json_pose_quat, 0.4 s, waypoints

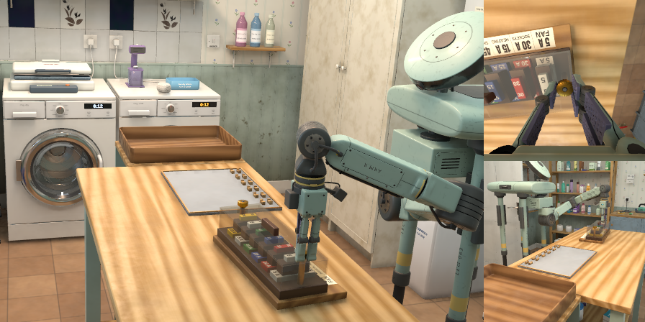R 627 260 123, 0 1 -100, 3 100 1, 24. Base. Camera 1184 1472 708, -30 -91 -28, -95 30 6
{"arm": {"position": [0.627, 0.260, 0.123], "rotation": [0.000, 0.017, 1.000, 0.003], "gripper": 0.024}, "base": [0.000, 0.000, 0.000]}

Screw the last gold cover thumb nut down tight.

{"arm": {"position": [0.627, 0.260, 0.124], "rotation": [-0.001, -0.312, 0.950, 0.003], "gripper": 0.035}}
